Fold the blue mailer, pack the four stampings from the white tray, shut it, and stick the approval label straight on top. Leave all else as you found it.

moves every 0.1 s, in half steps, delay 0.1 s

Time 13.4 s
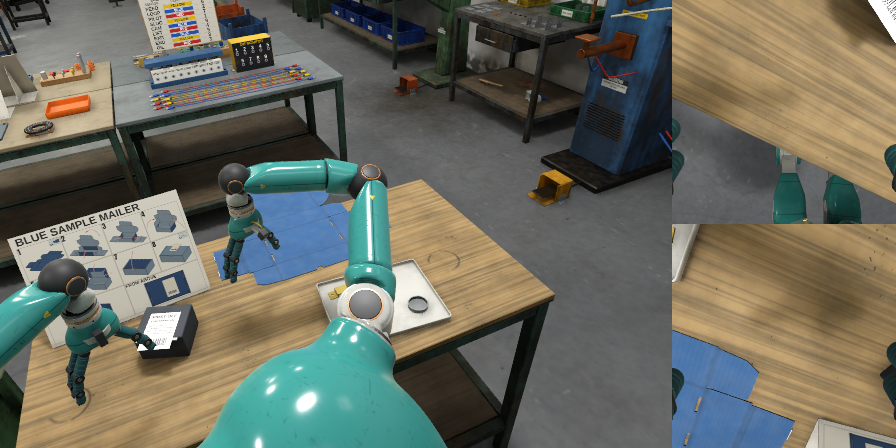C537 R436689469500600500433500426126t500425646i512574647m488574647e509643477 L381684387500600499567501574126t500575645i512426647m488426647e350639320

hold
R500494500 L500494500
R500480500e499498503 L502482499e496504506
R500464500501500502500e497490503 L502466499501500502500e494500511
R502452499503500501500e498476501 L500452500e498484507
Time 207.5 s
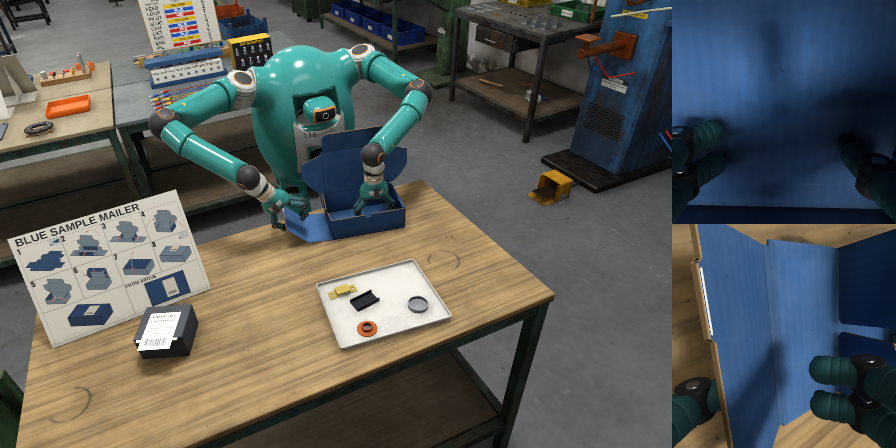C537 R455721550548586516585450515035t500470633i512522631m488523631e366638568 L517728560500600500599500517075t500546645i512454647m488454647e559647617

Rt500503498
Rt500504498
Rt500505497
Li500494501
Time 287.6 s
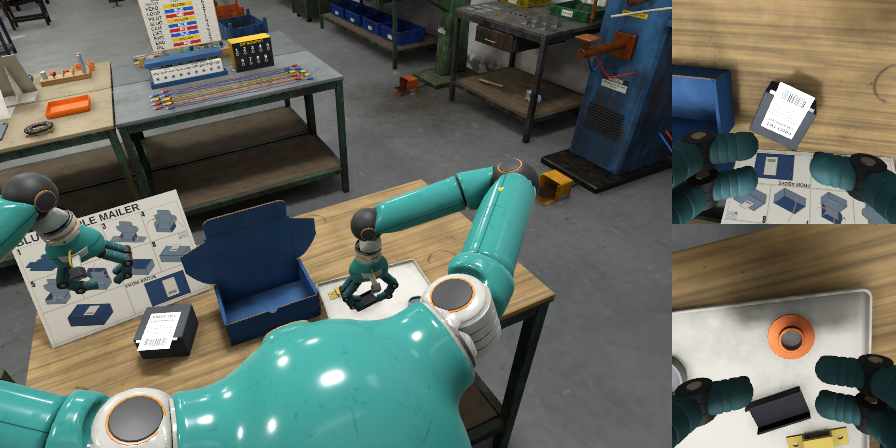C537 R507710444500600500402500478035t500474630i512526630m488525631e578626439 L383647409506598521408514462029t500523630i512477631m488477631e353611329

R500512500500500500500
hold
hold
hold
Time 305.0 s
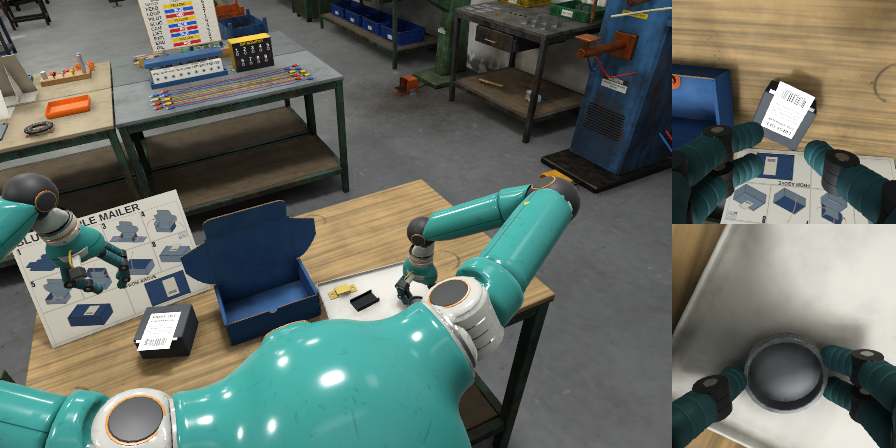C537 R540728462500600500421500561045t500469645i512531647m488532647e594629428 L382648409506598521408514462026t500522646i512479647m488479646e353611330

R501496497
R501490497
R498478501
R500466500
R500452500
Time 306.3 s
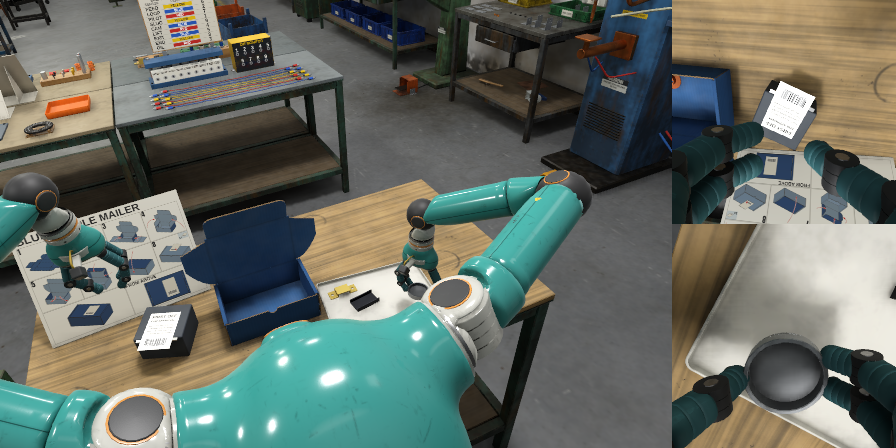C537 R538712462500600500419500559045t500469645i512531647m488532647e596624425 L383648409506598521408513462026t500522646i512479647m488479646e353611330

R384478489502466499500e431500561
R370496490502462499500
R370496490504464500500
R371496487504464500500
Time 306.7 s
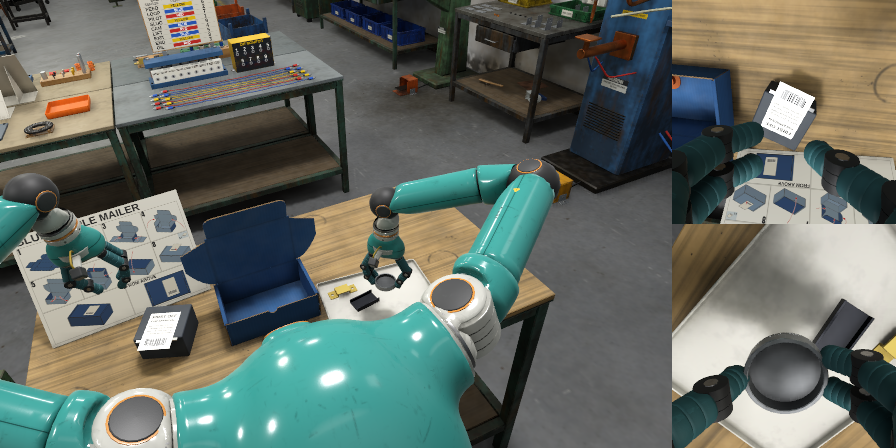C537 R511704459500600502407500536045t500469645i512531647m488532647e577624439 L382648409506598521408513462026t500522646i512479647m488479646e353612330

R368496486503462501500e388510549
R369498488503462501500e385508540
R370498490504462500500e383510530
R372498489504462500500e381512520
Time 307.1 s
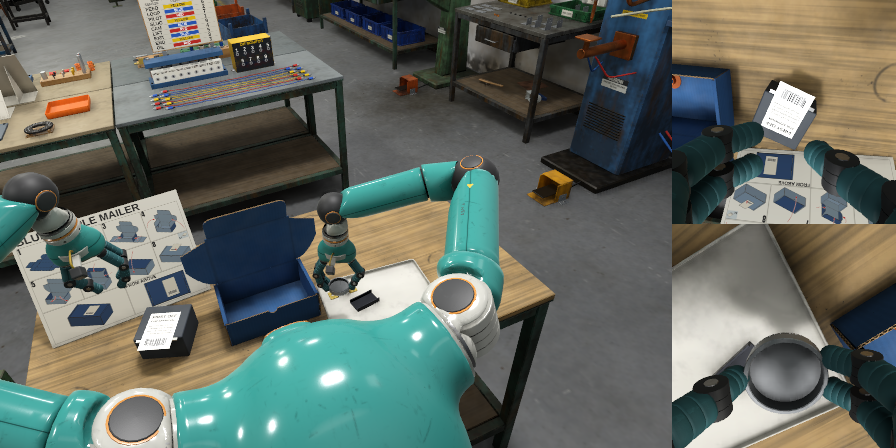C537 R486703457499600504401499511045t500469645i512531647m488532647e558625447 L382648409506598521408513462026t500522646i512479647m488479646e353611330

R371496487504464500500e379510508
R371498487504464500500e379512497
R372502489503462501500e380516488
R381522490500466500500e386528482 L500502500
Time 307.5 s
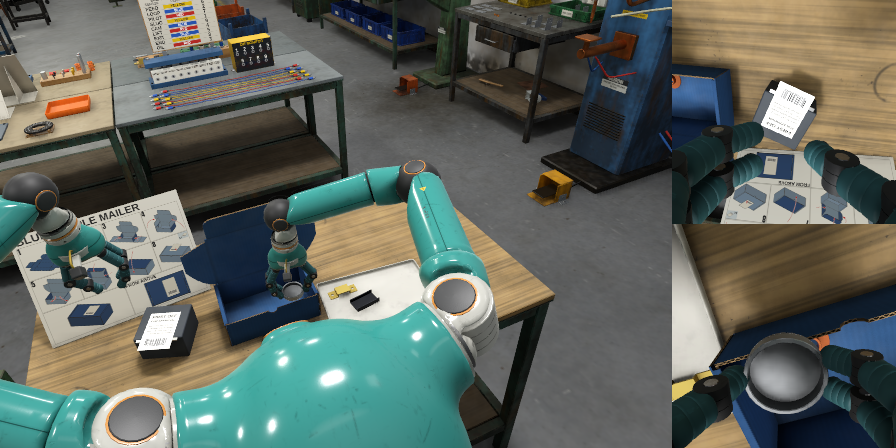C537 R457703454499600507402500483045t500469645i512531647m488532647e531628449 L382648409506598521408513462026t500522646i512479647m488479646e353611330

R398546492497472499500e397542477
R441576497495482498500e433558481
R479594502493494498500e465564486
R499586503493500498500e486554491
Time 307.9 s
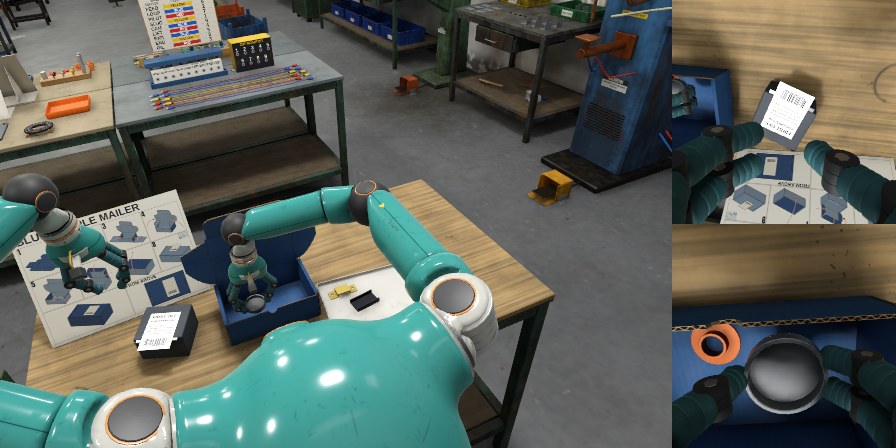C537 R435713452499600503408501462045t500469645i512531647m488532647e509637444 L382648409506598521408514462026t500522646i512479647m488479646e353612330

R503562501e493538494
R503542501e499524496
R501526502
R502514499
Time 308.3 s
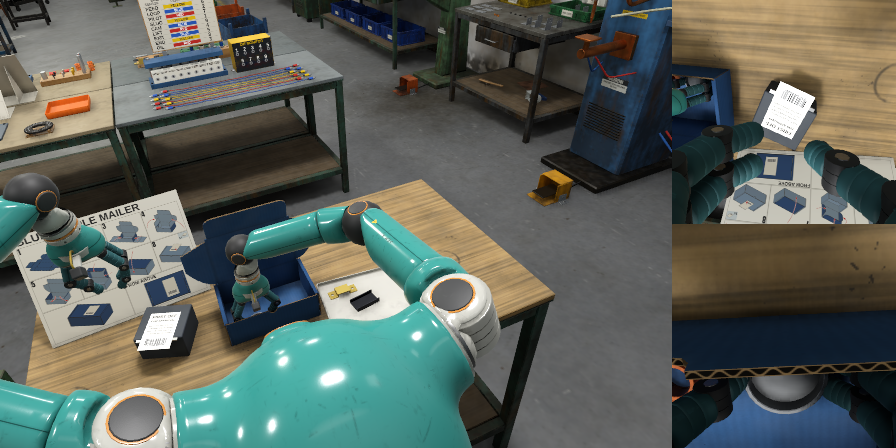C537 R435727453500600500408500462045t500469645i512531647m488532647e506646443 L382648409506598521408513462026t500522646i512479647m488479646e353612330

hold
hold
hold
R502508499t500512497i500491498m500490498
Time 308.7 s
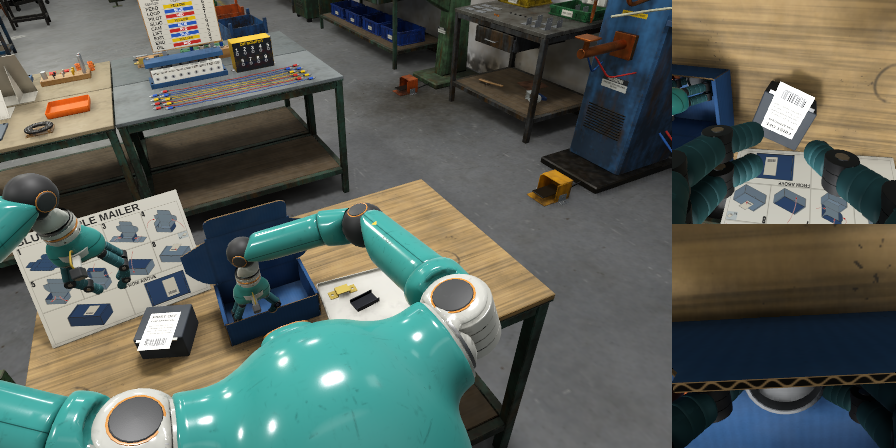C537 R435728453500600500408500462045t500469645i512530646m488531646e506647442 L383648409506598521408513462026t500522646i512479647m488479646e353611330

Rt500504500i500497500m500497500
Rt500499500i500501500m500501500
Rt500498500i500502500m500502500
Rt500497500i500503500m500503500
Rt500496500i500505500m500505500
Rt500494500i500507500m500506500
Rt500493501i500507501m500507501
Rt500493501i500507501m500507501
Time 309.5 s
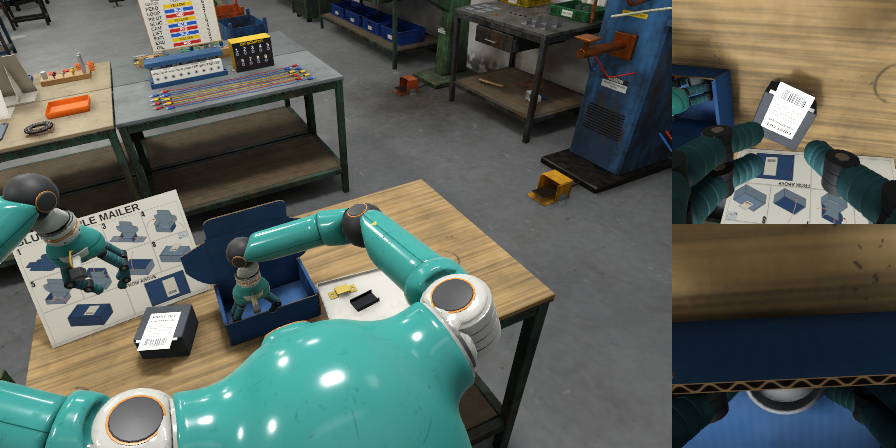C537 R435728453500600500408500462051t500466645i512533646m488534646e506647442 L383648409506598521408514462026t500522646i512479647m488479646e353612330

Rt500493501i500507501m500507501
R502504499
R502488499i500506501
R501464497503500501500
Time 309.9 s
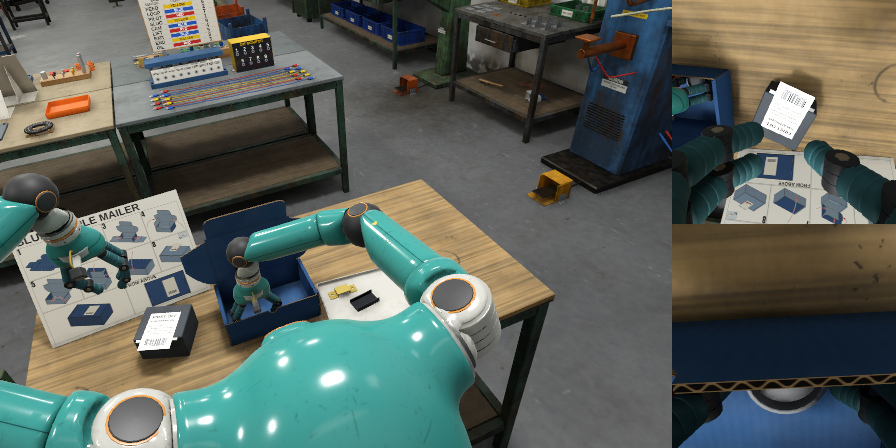C537 R435728453500600500408500462061t500460646i512538646m488538646e506647442 L383648409506598521408513462026t500522646i512479647m488479646e353612330

R501430497505502502500t500503500i500498500m500498500
R512412498505506502500t500510499i500491499m500491499
R545412504505524502500t500502500i500499500m500499500e555434520
R580424514503546501500t500508499i500494499m500494499e584436524
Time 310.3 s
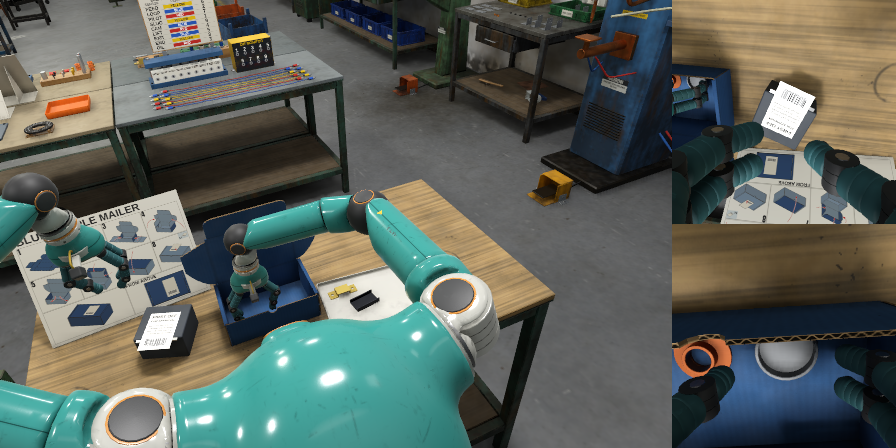C537 R436715452498600504407500464061t500461646i512539647m488539647e510639445 L382648409506598521408514462026t500522646i512479647m488479646e353611329

R610454524498564501500t500497500i500501500m500501500e605458522
R627484529496574501500t500498500e618478517
R634500530494578500500e621486507
R632500531494578500500e619488497
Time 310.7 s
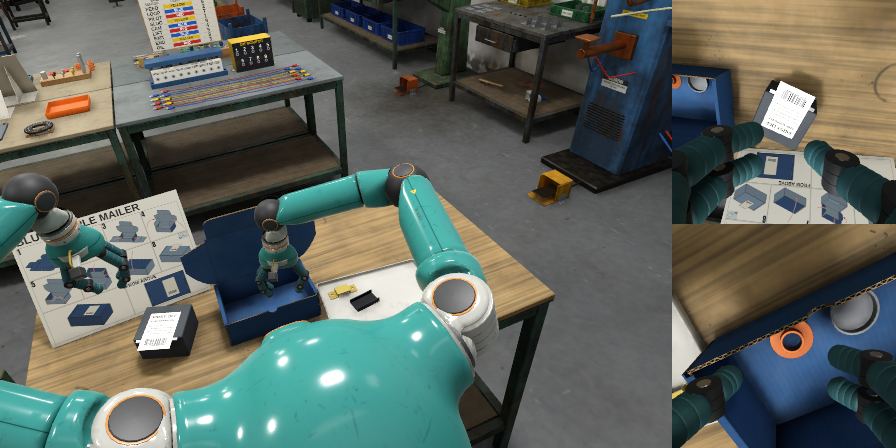C537 R458704457499600506400498508056t500463645i512536646m488536646e532629449 L382648409506598521408514463026t500522646i512479647m488479646e353612329

R632498531496578500500e617486487
R631502529494576500500e614490478
R627508530494574500500e606494470
R616520528496568500500e589500470
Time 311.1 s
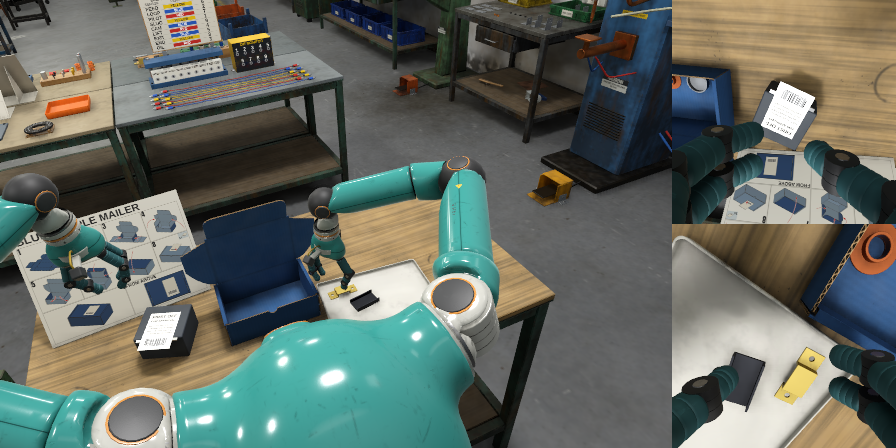C537 R488704464500600502422499563058t500462645i512537646m488537646e559626447 L382648409506598521408514463026t500522646i512479647m488479646e353612329

R575546516497544499500e549514483
R530560506499518498500
R505538502500504500500
hold
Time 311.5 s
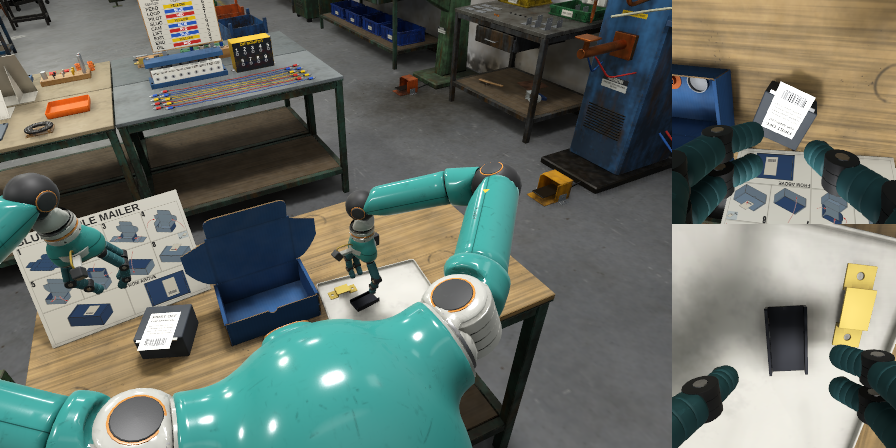C537 R505712468500600500448500586058t500462645i512537646m488537646e571628443 L383648409506598521408514462026t500522646i512479647m488479646e353611329

hold
hold
R501532497500498500500t500503500i500497500m500497500
R504562494t500504500
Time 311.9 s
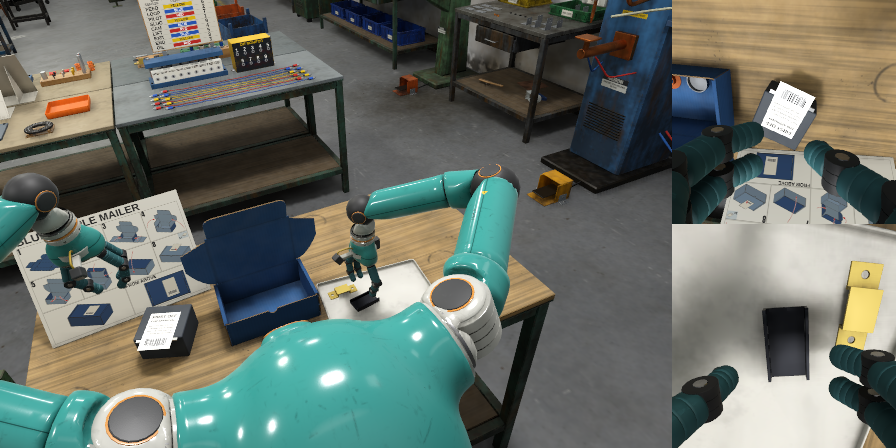C537 R505714468500600500448500586058t500462645i512537646m488537646e571631443 L383648409506598521408513463026t500522646i512479647m488479646e353611329

R505562496500498500500t500503500
R502544499t500505500i500496500m500496500
R499532498t500501500i500499500m500499500
R500522500
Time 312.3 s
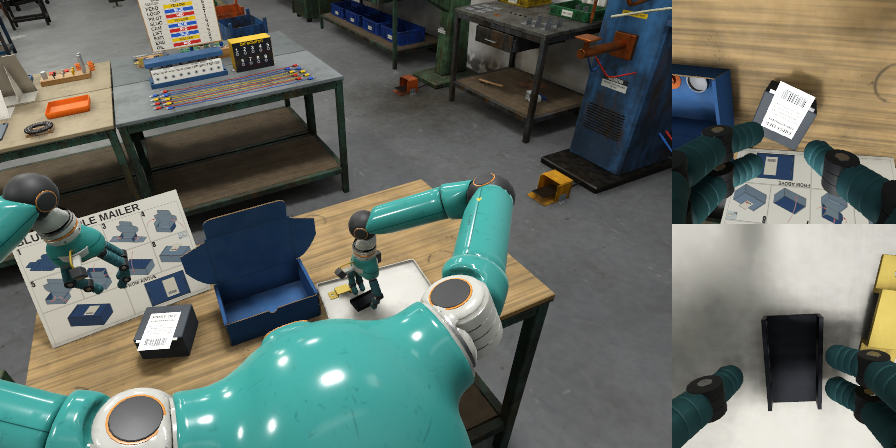C537 R506726467500600500447500585052t500465646i512534647m488534646e570635444 L383648409506598521408513462026t500522646i512479647m488479646e353611330

R502512499t500498500
hold
Ri500501500
hold
R502506499m500502500
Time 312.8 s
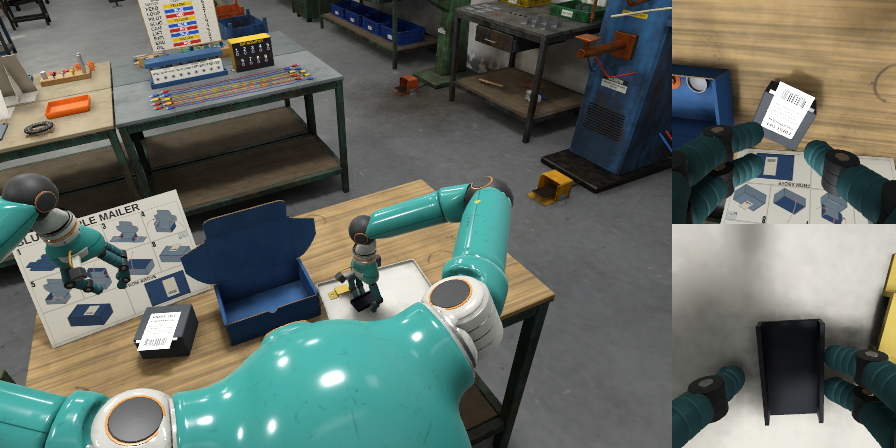C537 R505728467500600500447500585050t500466645i512533646m488533646e569637444 L382648409506598521408514462026t500522646i512479647m488479646e353611329

R502504499m500502501
R502502499i500502501
Rt500498501
hold
R501502502t500498500
Ri500501500
Rt500504500i500496500m500496500
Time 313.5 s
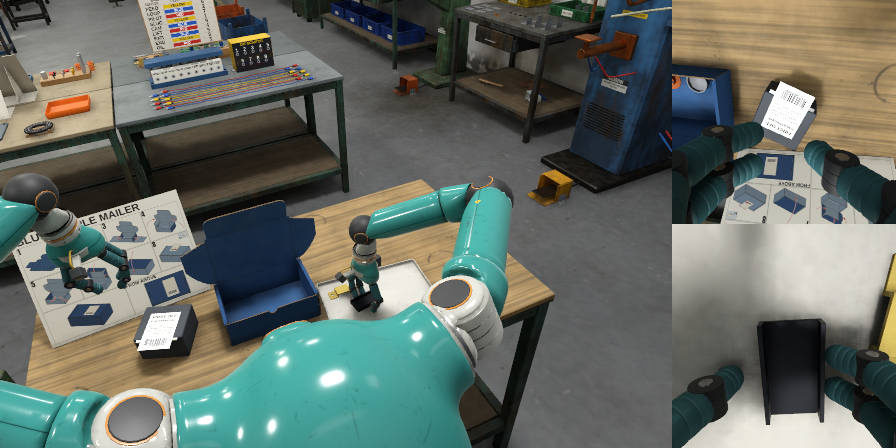C537 R506728467500600500447500585052t500465646i512534647m488534647e570637444 L382648409506598521408514462026t500522646i512479647m488479646e353611330

Ri500495500m500495500
R502502499i500495500m500495500
Rt500505500i500494500m500495500
Rt500506500i500494500m500495500
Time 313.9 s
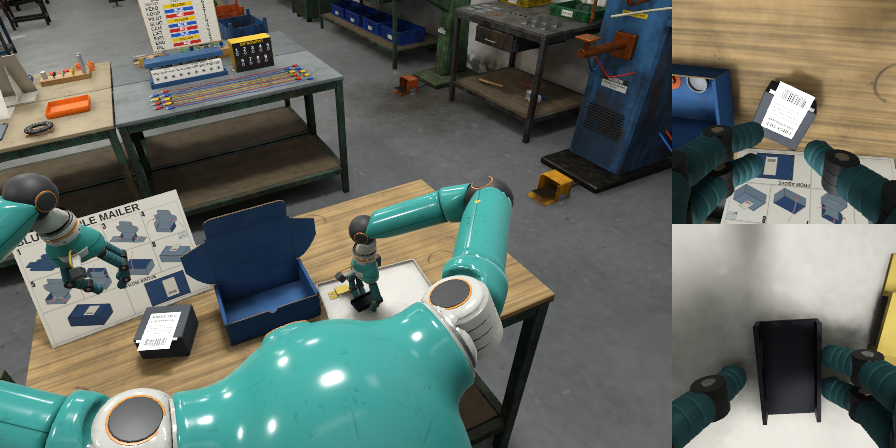C537 R506728467500600500447500585047t500467646i512531647m488531647e570637444 L382648409506598521408514462026t500522646i512479647m488479646e353611329

Ri500494500m500495500
Rt500506500i500494500m500495500
Rt500503500i500498500m500495500
Rt500504499i500497499m500497499
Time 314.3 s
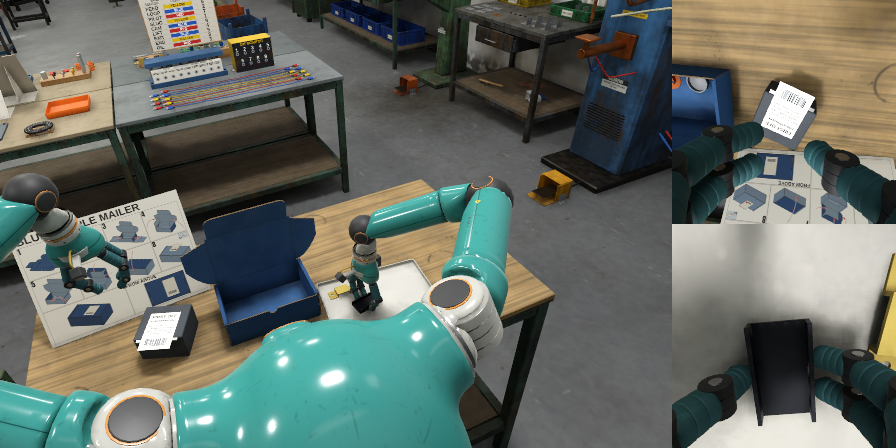C537 R506728467500600500447500585037t500471646i512526647m488526647e570637444 L382648409506598521408514462026t500522646i512479647m488479646e353611329

Rt500510497i500493498m500494498
Rt500516495i500488497m500489497
Rt500517495i500488497m500488497
Ri500487496
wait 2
R500496500m500488497
R500490500
R500478500
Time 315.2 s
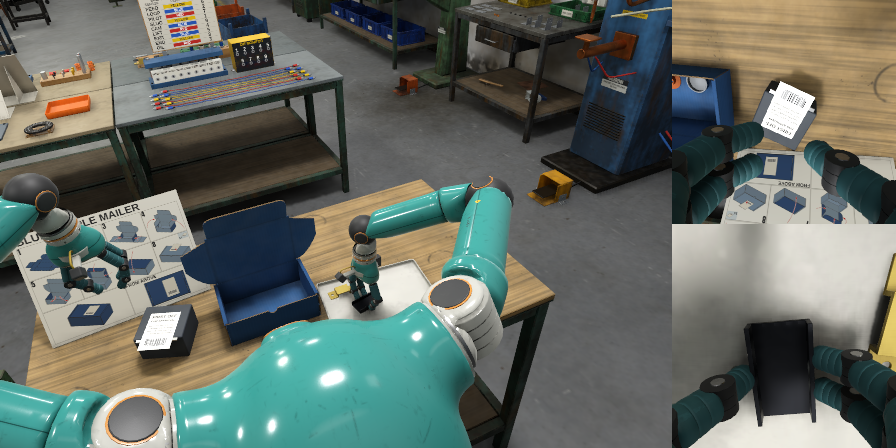C537 R506727467500600500447500585035t500473645i512524647m488525646e570637444 L382648409506598521408514462026t500522646i512479647m488479646e353611329

R500466500e504476499
R500452500e505470496
R500446500e507472495
R500462500
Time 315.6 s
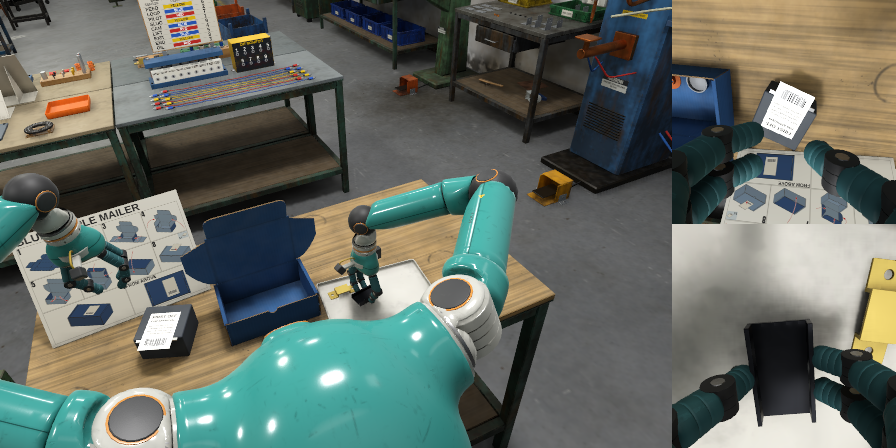C537 R506719467500600500447500585035t500473645i512524647m488525646e571632443 L382648409506598521408514462026t500522646i512479647m488479646e353612330

hold
hold
hold
R479456502500488500500
R451418502502474499500
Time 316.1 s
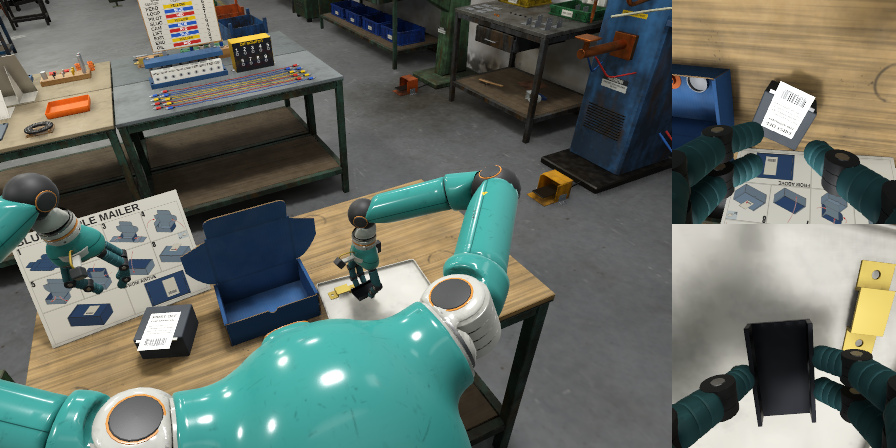C537 R506716467500600500447500585035t500473645i512524647m488525646e572630443 L383648409506598521408513462026t500522646i512479647m488479646e353612330

R413434501504456499500
R382476500503438497500e398500530
R370496503503432497500e382508528
R368496503506430498500e381510518
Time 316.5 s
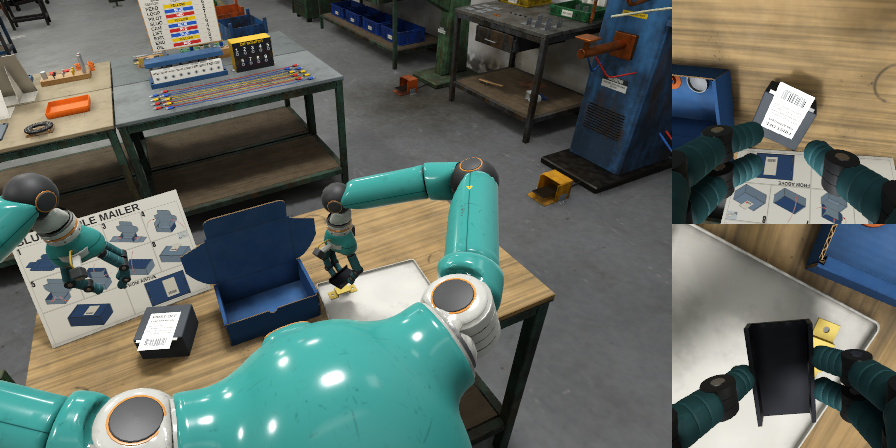C537 R488704467500600502423499563035t500473645i512524647m488525646e558627447 L383648409506598521408513462026t500522646i512479647m488479646e353612330

R370498503506430500500e381514509
R370494503506430500500e382514498
R370496503506432500500e380516488
R370500503504432500500e378520478
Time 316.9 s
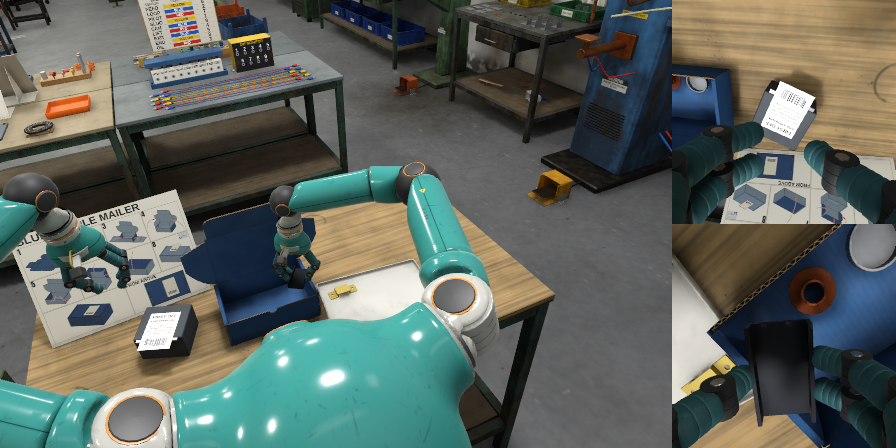C537 R459703468500600505401499515035t500473645i512524647m488525646e531630449 L383648409506598521408513462026t500522646i512479647m488479646e353611330

R379522503504436500500e381532469
R396546503502444499500e391546461
R439574504497466499500e422558465
R477596502496488500500e458564475
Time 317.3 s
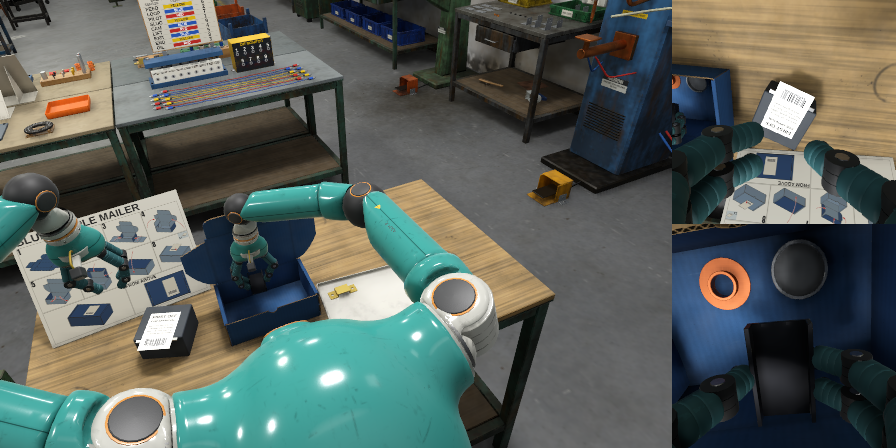C537 R433708468498600506406500467035t500473645i512524647m488525646e504637442 L382648409506598521408513462026t500522646i512479647m488479646e353611330

R498584505498498501500
R503562503500500500500
R503540501
R500528500
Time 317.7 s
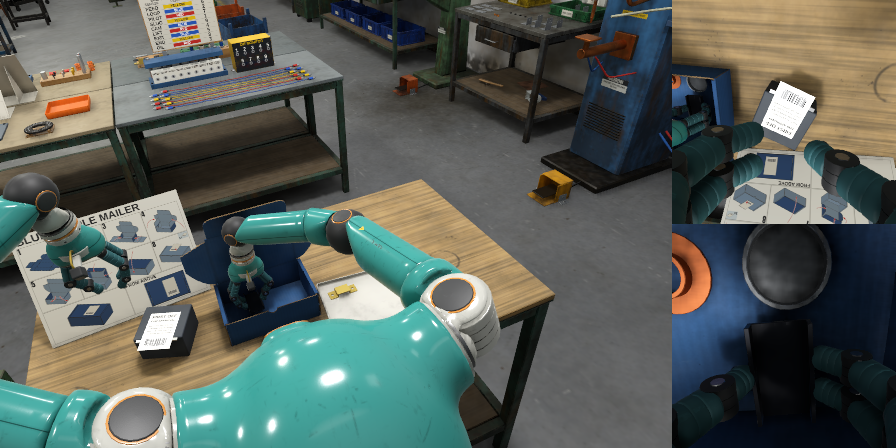C537 R430725468499600503408500462035t500473645i512524647m488525646e497648438 L383648409506598521408513462026t500522646i512479647m488479646e353611330

R500514500
hold
hold
hold
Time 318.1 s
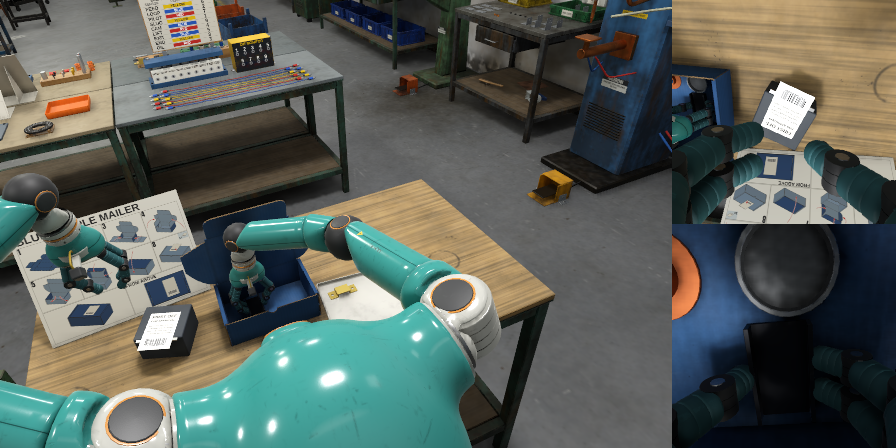C537 R430728468499600503408500462035t500473645i512524646m488525646e496650437 L383648409506598521408513462026t500522646i512479647m488479646e353611329

Rt500512497i500491498m500491498
Rt500504499i500497499m500497499
Rt500499500i500501500m500501500
Rt500498500i500502500m500502500
Rt500496500i500503500m500503500
Rt500495500i500504500m500504500
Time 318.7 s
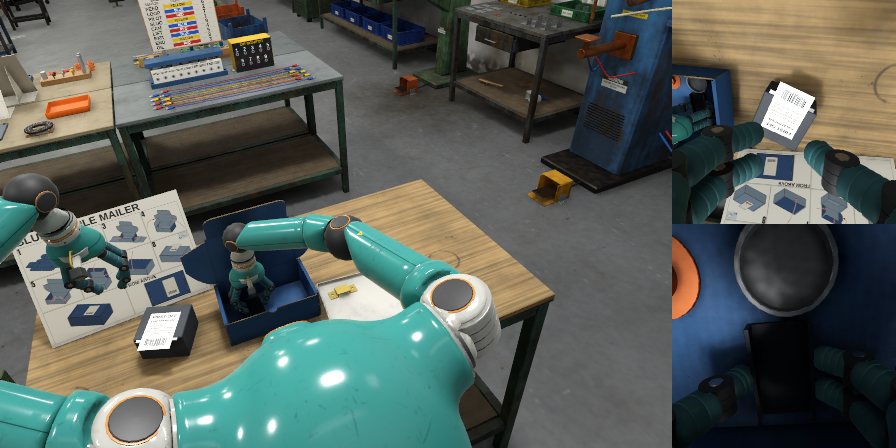C537 R429728468499600503408500462038t500471645i512526646m488528647e496650437 L382648409506598521408514462026t500522646i512479647m488479646e353612330

Rt500494501i500507501m500506500
Rt500493501i500508501m500506500
Ri500508501m500506500
Rt500493501i500508501m500502500
R503502501m500499500
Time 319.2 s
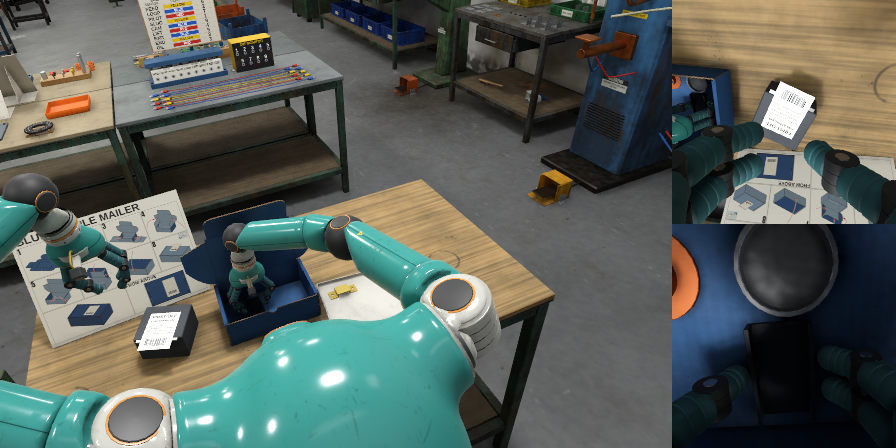C537 R429728468499600503408500462046t500468645i512530646m488533646e496650437 L383648409506598521408514462026t500522646i512479647m488479646e353612330

R503486501
R502464499t500498500m500500501
R503430497503502501500t500507499i500495500m500497500
R511412496503506503500t500514497i500489498m500493498e532438522
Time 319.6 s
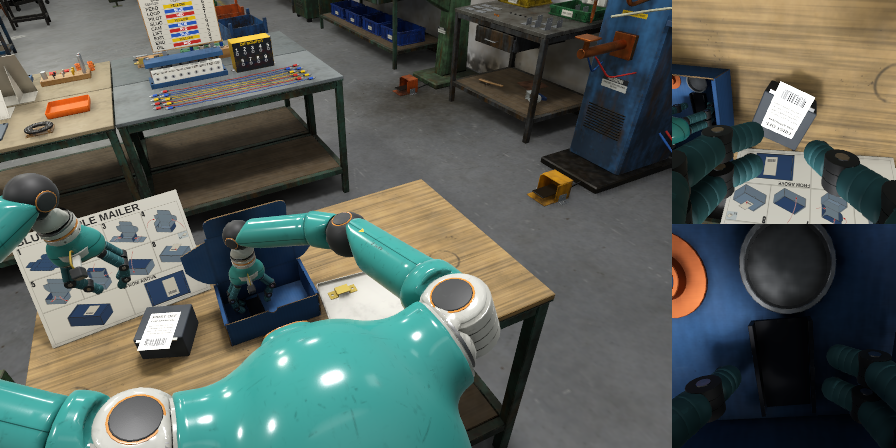C537 R430725468499600503408500462054t500463646i512536647m488532647e498648438 L382648409506598521408514462026t500522646i512479647m488479646e353612330

R542412503503530501500t500502500i500498500m500498500e557434532
R576426507498556501500i500501500m500502500e583442537
R599458513496572501500t500494501i500503501m500504501e599462535
R608482519496580501500e602474527
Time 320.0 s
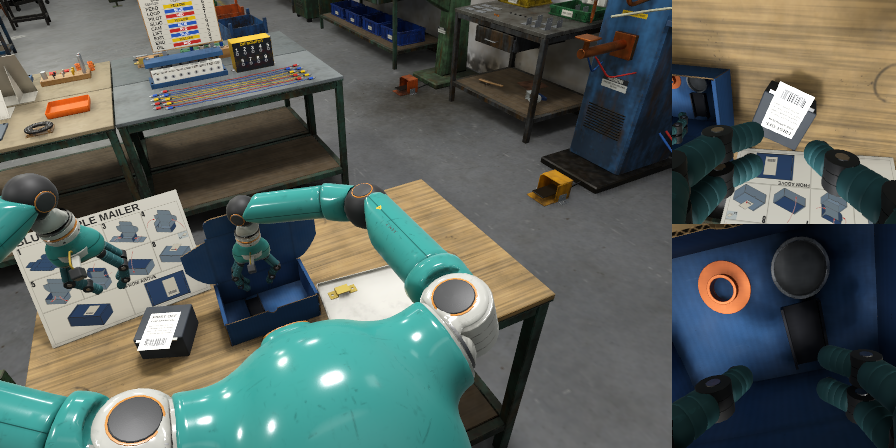C537 R439706469499600506401500484044t500469645i512531646m488530646e511635445 L382648409506598521408514462026t500522646i512479647m488479646e353612330

R612498517494584502500e600484520
R612502517494586500500e599488511
R610496518494584500500e596486504
R612500517494584502500e595488498
